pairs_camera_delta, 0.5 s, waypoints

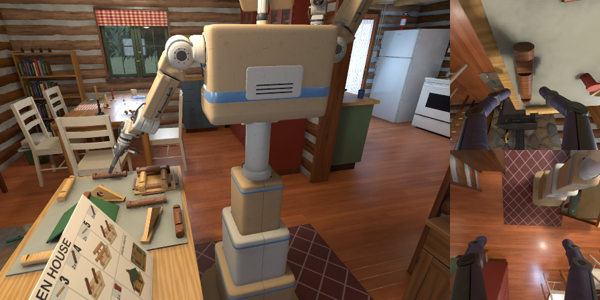R 430 -434 1216, 1 92 40, -97 10 -21, 126, tips 0 -74 146, 0 74 147. L -566 90 1240, -48 83 27, 18 40 -90, 49, tips 0 33 146, 0 -32 146. Base. Camera 635, -1 -92 -40

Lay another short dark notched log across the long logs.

R: position x=+1 y=+0 z=+0 rotation rx=+0.1 ry=+0.0 rz=+0.0 index index_x=+0 index_y=+0 index_z=+0 | L: position x=+1 y=+13 z=+6 grip=-9 thumb thumb_x=+0 thumb_y=-5 thumb_z=+0 index index_x=+0 index_y=+4 index_z=+1 | base forward=+0 left=+0 turn_left=+0.0
